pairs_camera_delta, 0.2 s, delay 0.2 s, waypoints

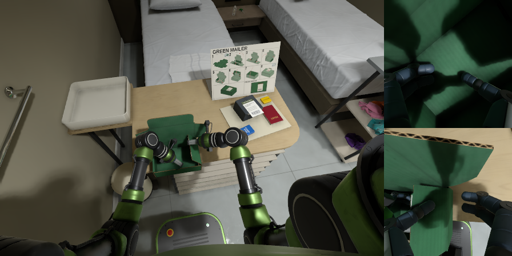R 36 59 850, -27 6 96, 95 -13 28, 45, tips 0 -31 129, 12 31 131, -12 31 131. L -104 158 912, 10 30 95, 83 50 -25, 46, tips 0 32 129, 12 -31 130, -12 -31 131. Base. Head -10 58. Camera 864, 0 -53 -85

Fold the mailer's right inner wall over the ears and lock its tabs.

R: position x=-24 y=+25 z=+36 rotation rx=+6.6 ry=+8.3 rz=+0.9 grip=+2 thumb thumb_x=+0 thumb_y=-2 thumb_z=+1 index index_x=+0 index_y=+0 index_z=+0 middle middle_x=+0 middle_y=+0 middle_z=+0 | L: position x=+0 y=+8 z=+12 rotation rx=+0.6 ry=-1.6 rz=+0.5 grip=+13 thumb thumb_x=+0 thumb_y=+13 thumb_z=+6 index index_x=+0 index_y=+0 index_z=+0 middle middle_x=+0 middle_y=+0 middle_z=+0 | base forward=+0 left=+0 turn_left=+0.0 | head pan=+0.1 tilt=+0.0
